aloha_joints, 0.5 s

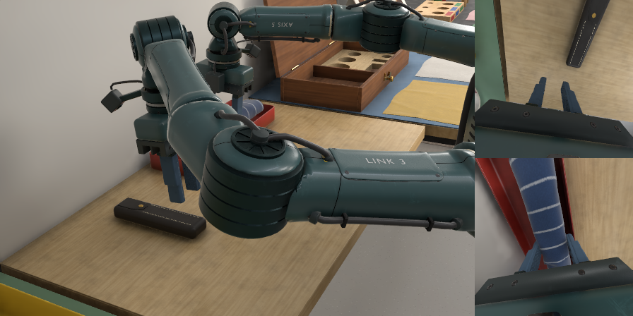R joints 97 9 -96 37 -83 90 -61, 641 -128 52, 5 1 -100, -100 1 -5, 48. L joints 103 44 -88 86 -77 105 -136, 488 243 112, -10 0 -100, 0 -100 0, 30. Torso joints 280. Base. Camera 48 859 513, 45 -78 -43, -88 -48 -4
[1.794, 0.768, -1.537, 1.506, -1.353, 1.838, -2.373, 0.28, 1.697, 0.150, -1.671, 0.651, -1.447, 1.569, -1.060, 0.44, 0.280, 0.000, 0.000, 0.000]

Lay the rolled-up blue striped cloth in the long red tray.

[1.793, 0.768, -1.537, 1.506, -1.352, 1.838, -2.374, 0.28, 1.669, 0.218, -1.698, 0.799, -1.526, 1.394, -0.978, 0.35, 0.280, 0.000, 0.000, 0.000]
